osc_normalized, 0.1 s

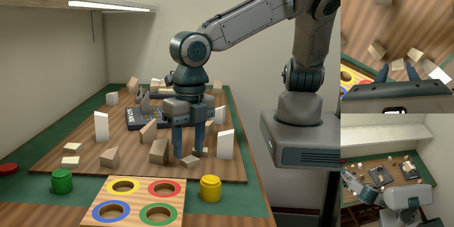R 417 453 46, 0 0 -100, -77 -64 0, 48. Base. Camera 372 1103 334, 13 -95 -30, -99 -13 0

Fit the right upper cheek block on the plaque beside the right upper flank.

[-0.003, -0.001, -0.034, 0.000, 0.000, 0.000, 0.12, 0.000, 0.000, 0.000]
